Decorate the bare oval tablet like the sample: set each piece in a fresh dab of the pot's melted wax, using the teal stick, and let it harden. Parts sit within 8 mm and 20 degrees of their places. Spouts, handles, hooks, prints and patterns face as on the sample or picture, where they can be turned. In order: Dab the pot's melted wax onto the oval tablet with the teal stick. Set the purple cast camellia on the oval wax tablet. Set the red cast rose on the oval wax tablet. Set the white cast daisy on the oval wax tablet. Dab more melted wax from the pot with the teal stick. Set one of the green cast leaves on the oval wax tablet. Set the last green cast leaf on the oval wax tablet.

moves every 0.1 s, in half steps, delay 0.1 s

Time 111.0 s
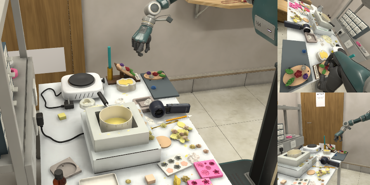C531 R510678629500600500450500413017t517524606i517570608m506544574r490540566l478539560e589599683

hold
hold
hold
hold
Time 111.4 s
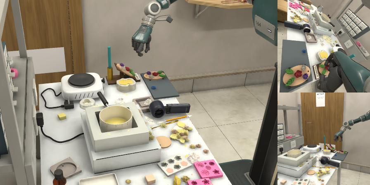C531 R510678629500600500450500413017t517524606i517570608m506544574r490540566l478539560e589599683

hold
hold
hold
hold
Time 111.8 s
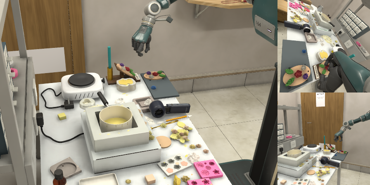C531 R510678629500600500450500413017t517524606i517570608m506544574r490540566l478539560e589599683

hold
hold
hold
hold
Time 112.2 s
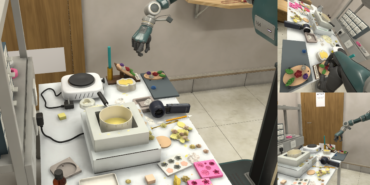C531 R510678629500600500450500413017t517524606i517570608m506544574r490540566l478539560e589599683

hold
hold
hold
hold
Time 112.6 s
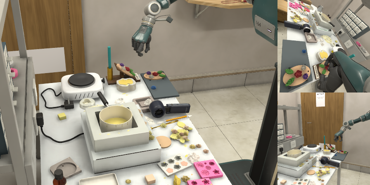C531 R510678629500600500450500413017t517524606i517570608m506544574r490540566l478539560e589599683

hold
hold
hold
hold
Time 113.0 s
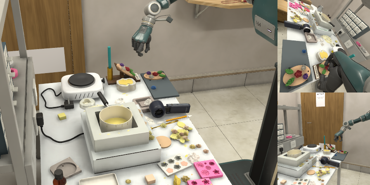C531 R510678629500600500450500413017t517524606i517570608m506544574r490540566l478539560e589599683

hold
hold
hold
hold
